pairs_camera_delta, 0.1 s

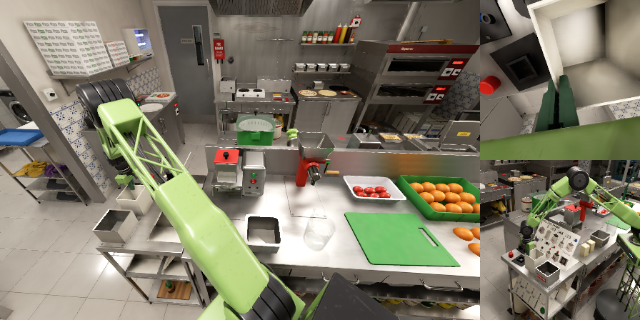R -618 172 1051, 0 80 60, -6 60 -80, 2. Camera 871, 0 -80 -60

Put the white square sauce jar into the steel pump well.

position x=+0 y=-2 z=-2 rotation rx=+0.0 ry=+0.0 rz=+0.1 grip=-2
